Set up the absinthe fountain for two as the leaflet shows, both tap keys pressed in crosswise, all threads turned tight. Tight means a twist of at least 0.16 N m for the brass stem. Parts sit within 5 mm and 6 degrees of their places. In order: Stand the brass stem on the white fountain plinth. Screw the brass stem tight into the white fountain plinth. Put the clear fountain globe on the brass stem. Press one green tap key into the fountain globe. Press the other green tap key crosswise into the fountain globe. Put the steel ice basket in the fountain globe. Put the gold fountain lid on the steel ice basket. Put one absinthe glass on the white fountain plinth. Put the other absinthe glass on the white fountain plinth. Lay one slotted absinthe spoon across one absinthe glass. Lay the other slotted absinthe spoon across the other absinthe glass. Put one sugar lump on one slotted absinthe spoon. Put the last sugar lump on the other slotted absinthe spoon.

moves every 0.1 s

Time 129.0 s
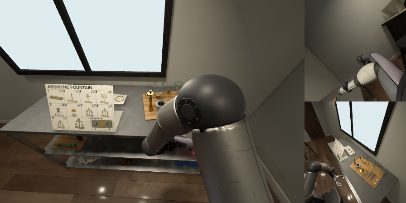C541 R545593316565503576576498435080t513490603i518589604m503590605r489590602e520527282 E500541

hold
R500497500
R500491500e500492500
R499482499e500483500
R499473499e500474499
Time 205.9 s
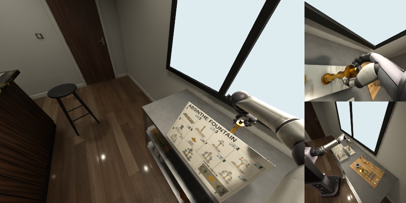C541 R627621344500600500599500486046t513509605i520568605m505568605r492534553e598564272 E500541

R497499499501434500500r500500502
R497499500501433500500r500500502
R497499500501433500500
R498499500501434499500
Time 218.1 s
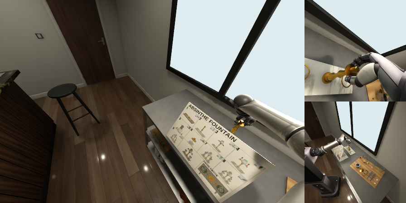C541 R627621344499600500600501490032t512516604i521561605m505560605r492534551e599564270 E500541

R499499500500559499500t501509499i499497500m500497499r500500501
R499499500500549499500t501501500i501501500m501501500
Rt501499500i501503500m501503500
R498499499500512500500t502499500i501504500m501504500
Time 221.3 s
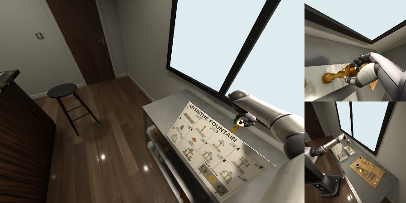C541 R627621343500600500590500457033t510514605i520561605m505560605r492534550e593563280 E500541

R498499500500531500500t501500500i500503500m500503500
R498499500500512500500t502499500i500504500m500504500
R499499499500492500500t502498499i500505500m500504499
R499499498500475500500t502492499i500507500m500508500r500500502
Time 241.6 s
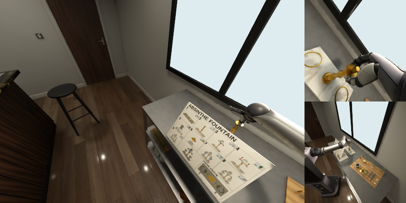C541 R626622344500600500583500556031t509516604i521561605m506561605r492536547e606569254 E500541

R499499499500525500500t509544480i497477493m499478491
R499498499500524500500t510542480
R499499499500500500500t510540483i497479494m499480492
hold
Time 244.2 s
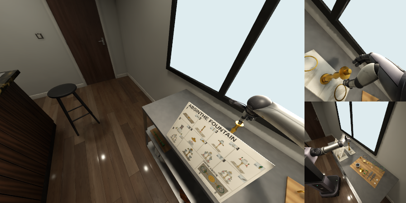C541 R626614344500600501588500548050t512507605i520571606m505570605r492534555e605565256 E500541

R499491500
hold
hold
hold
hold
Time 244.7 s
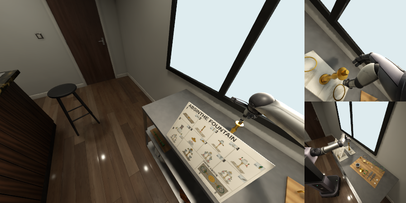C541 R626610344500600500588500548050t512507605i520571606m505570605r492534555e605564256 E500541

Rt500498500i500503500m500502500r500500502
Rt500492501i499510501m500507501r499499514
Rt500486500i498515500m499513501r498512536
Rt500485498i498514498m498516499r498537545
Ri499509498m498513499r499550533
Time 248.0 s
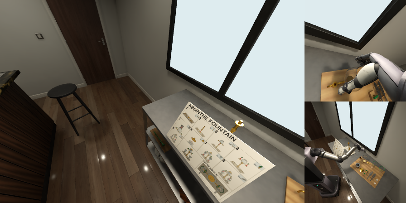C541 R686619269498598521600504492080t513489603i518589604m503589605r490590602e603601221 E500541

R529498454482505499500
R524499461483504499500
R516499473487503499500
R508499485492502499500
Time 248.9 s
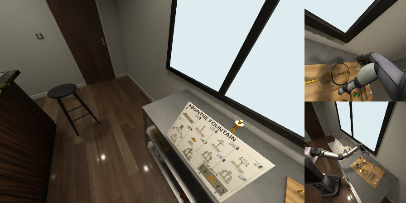C541 R695619253500600500599500486080t513489603i518589604m503589605r490590602e606593224 E500541

hold
hold
hold
R499499502
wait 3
R498499501
hold
hold
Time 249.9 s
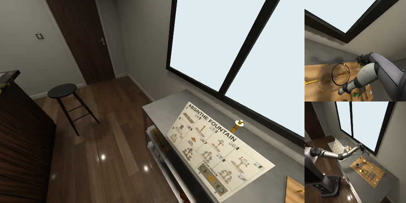C541 R695619254500600500599500486080t513489603i518589604m503589605r490590602e606593224 E500541

hold
R499506500
R500513500
R500521500
R500524501
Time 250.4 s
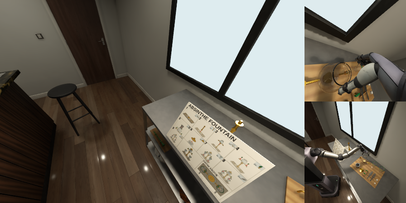C541 R696622253500600500599500486080t513489603i518589604m503589605r490590602e606594223 E500541

R499524501e498509501
R499523501e498509502
R499522500
R499520501
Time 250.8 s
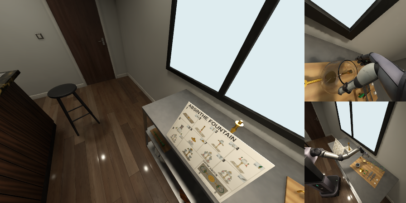C541 R696631254500600500599500486080t513489603i518589604m503589605r490590602e605597223 E500541

R499514500
hold
hold
Rt500509501i500493501m500496500r500496500
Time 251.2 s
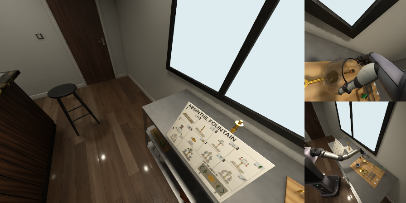C541 R696634254500600500599500486080t513489603i518589604m503589605r490590602e604598223 E500541

R498499501t500510501i500487501m500488500r500488500
Ri500491501r500488500
Rt499507501i500495500m500491500r500495500
Rt499502501i500501500r500496500
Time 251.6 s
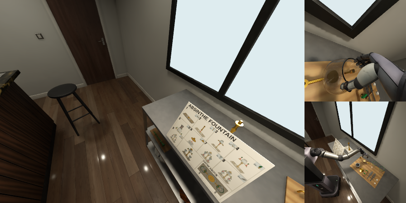C541 R696634254500600500599500486069t513498604i518579605m503579605r490579602e604598223 E500541

Rt500516501i500492501r500496500
Rt501531498i499483500m500493499
Rt502542493i499476499m500489499
R499499500t503539494
Rt503538493i499476499m501488499r500499500
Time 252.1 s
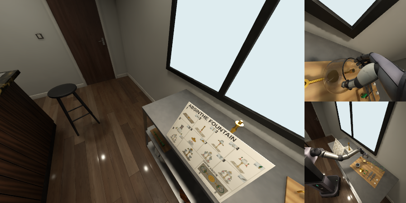C541 R696634254500600500599500486064t513502605i518579605m503579605r490575602e605598223 E500541

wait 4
Rt502536494i499477499m501489499
Rt502534495
Rt502533495i499478499
Rm500490499
Ri499479499
Rt502532496
hold
R499498501t502531497i499480500
R499490501t502530497m501491500
R499481502i499481500
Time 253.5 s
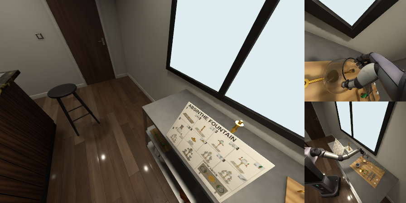C541 R696634253500600500599500485064t513502605i517579605m503579605r490574602e604598223 E500541

R497474509t502531496i500480499
R493472518t502535495i499477499m501489499
R490477528t502536494m501488499
R487484538i499477499
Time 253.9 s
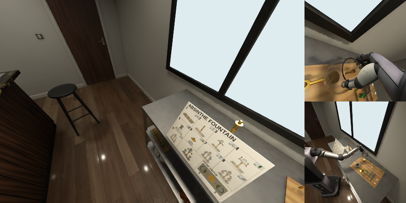C541 R694627259500600500599500486064t513502605i518579605m503579605r490574602e605596225 E500541

R485490548t503535495m501489499
R482492556t503534495i499478499
R481492556t502533495
R481491554500501500500
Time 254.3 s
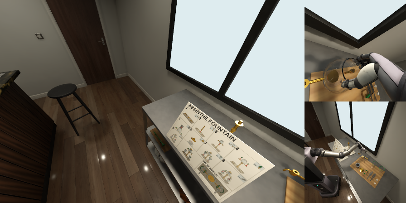C541 R689625276500600500599500486064t513502605i518579605m503578605r490574602e607592230 E500541

R480489552t502532496i499479500
R479486552500502500500
R476481558500503500500
R472476562500504500500
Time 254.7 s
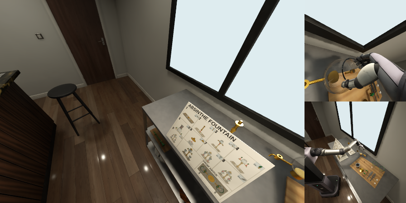C541 R683621294500600500599500483064t513502605i518579606m503579605r490574602e608584239 E500541

R471472561501505500500t503534495i499477499
R471470555501505500500
R473471545501505500500
R474471538500505500500
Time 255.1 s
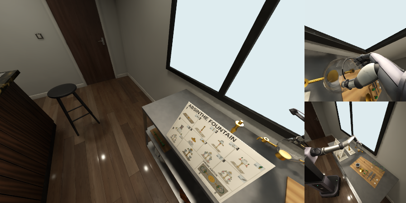C541 R675614309500600500598500478064t513502605i518579605m503578605r490574602e607571251 E500541

R470466537500506500500
R464458539500507500500
R457450540500507500500
R451446537500507500500
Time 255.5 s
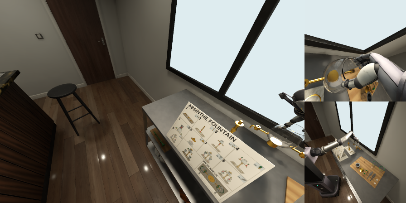C541 R663601323500600500596500470064t513502605i519579605m503578605r490574602e602563263 E500541

R445444531500507500500
R442445525500506500500
R440448519500505500500
R440454514
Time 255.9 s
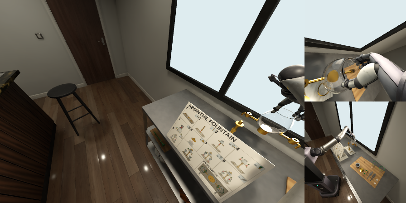C541 R646584332500600500593500464064t514502605i519579605m503578605r490574602e596555269 E500541

R447464510
R458474506500500500500
R473484502
hold
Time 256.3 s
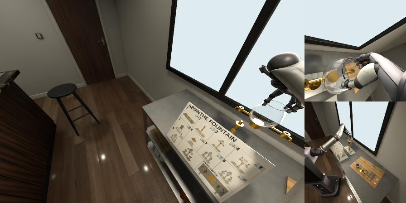C541 R633577334500600500593500464064t514502605i519579605m503578605r490574602e594550270 E500541

hold
hold
hold
hold
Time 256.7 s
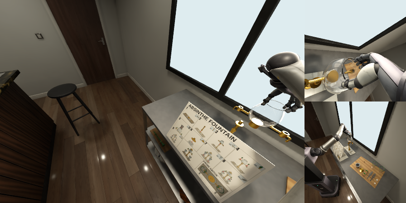C541 R633577334500600500593500464064t514502605i519579605m503578605r490574602e594549269 E500541

hold
hold
Rt502533495i498478499
R498497497
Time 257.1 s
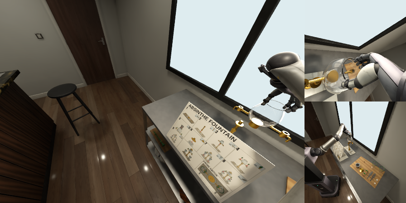C541 R633577334500600500593500464064t513502605i518579605m503578605r490574602e594549269 E500541

hold
hold
hold
hold
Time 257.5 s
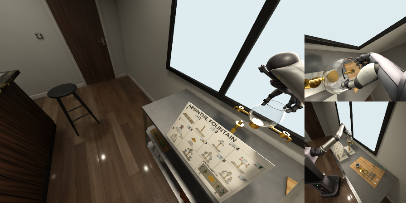C541 R633577334500600500593500464064t514502605i518579605m503578605r490574602e594549269 E500541

R497497501t501532496m501490500
R495497503
R492498507
R489498510
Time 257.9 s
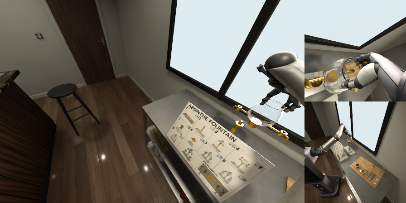C541 R631577335500600500593500464064t513502605i518579605m503579606r490574602e593549270 E500541

R488499512t502534495i499477499m501489499
R487499513
R487499513
R488499513
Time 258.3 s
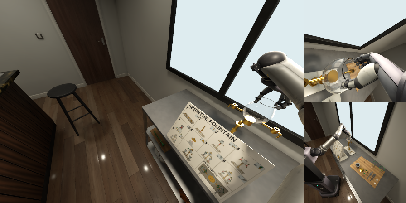C541 R628578340500600500593500464064t513502605i518579605m503579606r490574602e590549274 E500541

R489499511
R491499508
hold
R496497501
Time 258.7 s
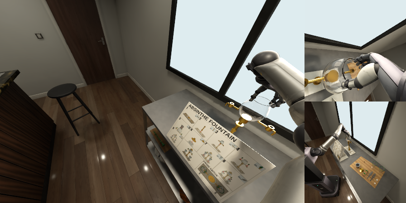C541 R626578342500600500593500464064t513502605i518579605m503579606r490574602e588549277 E500541

hold
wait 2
R498498498
R498500497
R499502497500501500500
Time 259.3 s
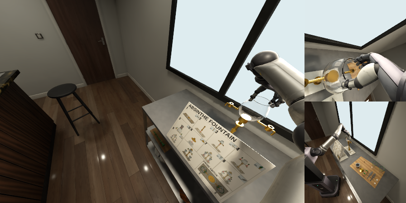C541 R626578343500600500593500464064t513502605i518579605m503579606r490574602e588549277 E500541

R499504497
R499505497
R498505498
R498497499
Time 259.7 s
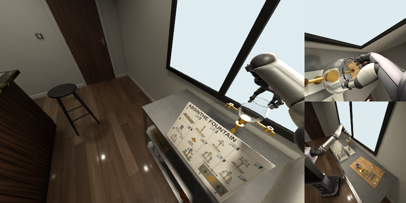C541 R626580342500600500593500463064t513502605i518579605m503578606r490574602e589549277 E500541

R499497500
hold
hold
hold
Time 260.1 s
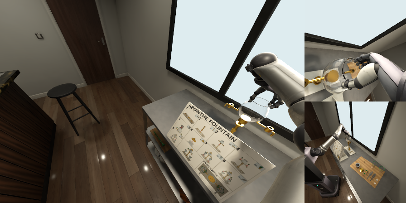C541 R626580342500600500593500463064t513502605i518579605m503578606r490574602e588549277 E500541

hold
R499495498
R499494498
R499492497
R498491497501499499500
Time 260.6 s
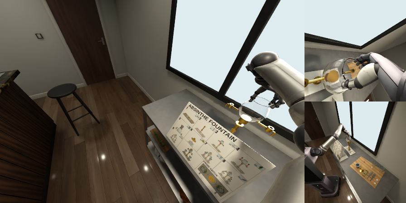C541 R626579342500600500593500463064t513502605i518579605m503578606r490574602e588549277 E500541

hold
hold
hold
hold
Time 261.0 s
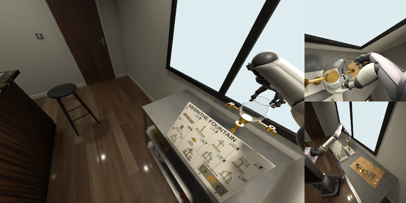C541 R626578342500600500593500464064t513502605i518579605m503578606r490574602e588549276 E500541

R498498499
R498500500
R498502500
R498504500
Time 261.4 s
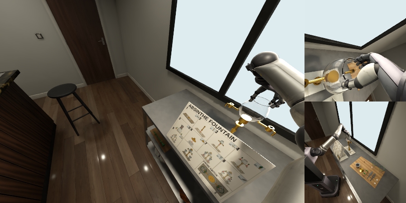C541 R626579342500600500593500464064t513502605i518579605m503578606r490574602e588549277 E500541

R498505500
R498505499
R498505499
R498504498
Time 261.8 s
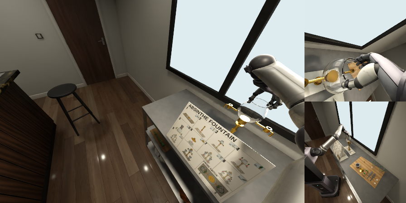C541 R626582343500600500593500464064t513502605i518579605m503578606r490574602e589550277 E500541

R499504498
R499504498
R499505498
R498505498
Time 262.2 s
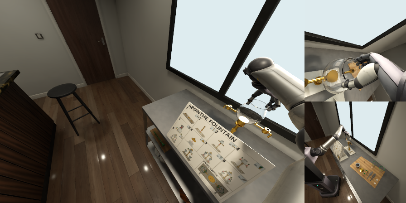C541 R626584343500600500593500464064t513502605i518579605m503578606r490574602e590551276 E500541

R498505498
R498504498
hold
R498497498t502533495
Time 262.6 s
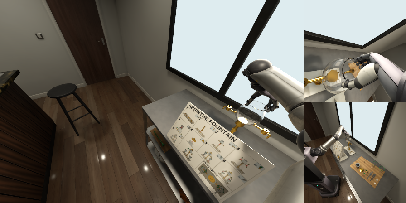C541 R626585343501600501593500464064t513502605i518579605m503578606r490574602e591551276 E500541

R499497499
hold
hold
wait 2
R499498498t501528497i499480500m501491500
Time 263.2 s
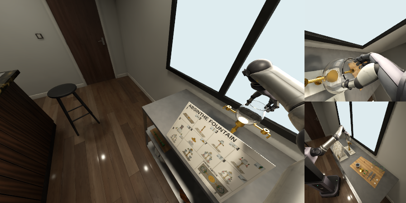C541 R626585343500600500593500464064t513502605i518579605m503578606r490574602e590551276 E500541

Rt500512500i499492501m500496500
Rt500499500i500501500m500501500r500501500
Rt500498500i500502500m500502500r500502500
Rt500497500i500503500m500503500r500504500
Rt500497500i500504500m500504500r500505500
Rt500490498i500508499m500509500r500514500
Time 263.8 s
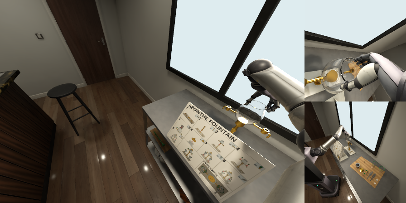C541 R626585343500600500593500464072t513498604i518583605m503582606r490578602e591551276 E500541

Rt500490498r500512500
Rt500493499
hold
Rr500501500
Rt500501500
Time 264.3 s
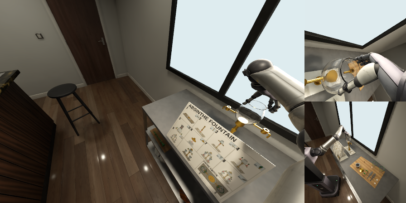C541 R626585343500600500593500464080t513489603i518589604m503589606r490590602e590551276 E500541

hold
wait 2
R498493500
R498484500
R498476499
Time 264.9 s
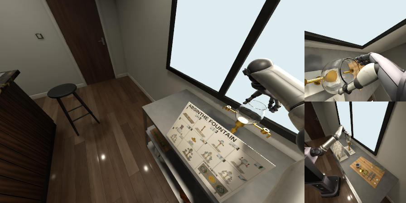C541 R626584343500600500593500464080t513489603i518589604m503589606r490590602e590551276 E500541

R499473499
R499479499
R499487499
hold
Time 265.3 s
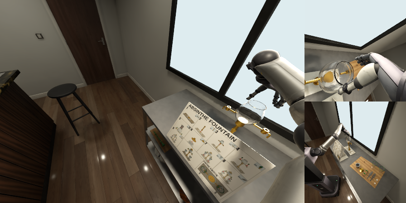C541 R626577343500600500593500464080t513489603i518589604m503589606r490590602e588548278 E500541

hold
hold
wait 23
Ri499500500m500492500r500496501
Ri497500500m500469492r500476499
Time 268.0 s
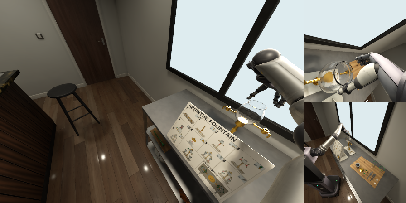C541 R626576343500600500593500464080t513489603i518589604m503588606r490589602e587548278 E500541

Ri496500500m501452473r501449481
Ri496500500m502458460r502449459
Rm502477465r502470457
Rm501493480r501491472
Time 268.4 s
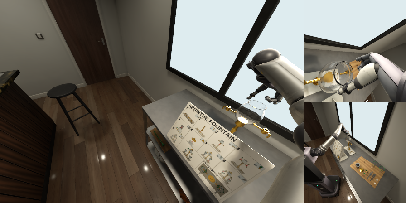C541 R626576343500600500593500464061t513489603i514589604m505538570r491534568e587548278 E500541

Ri499500500m500499493r500500488
Rm500500498r500500495
R500498498t500503501i500497501
R505493495501497499500i500497501
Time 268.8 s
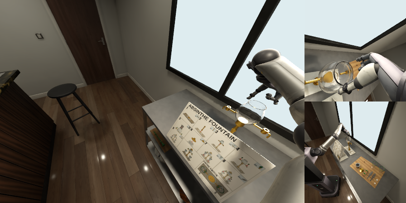C541 R626576343500600500593500464060t513490603i513589604m505537563r491534556e588548278 E500541

R513487491502494498500t500505501i500497501
R519485487503491498500i500497501
R522488486503489498500
R517492489
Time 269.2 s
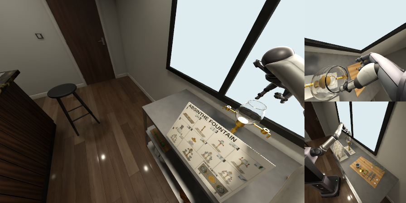C541 R630573340502600503595499470054t513494604i513585605m505537563r491534555e591548272 E500541

R509496494502495499500
hold
hold
hold
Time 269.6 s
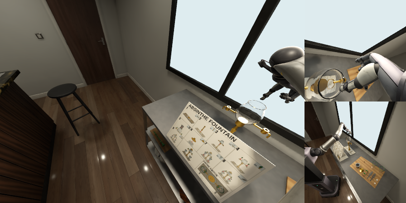C541 R634572338503600505597499476053t513495604i513584605m505537563r491534555e593548270 E500541

hold
hold
B500500499
B502501490
B505503473
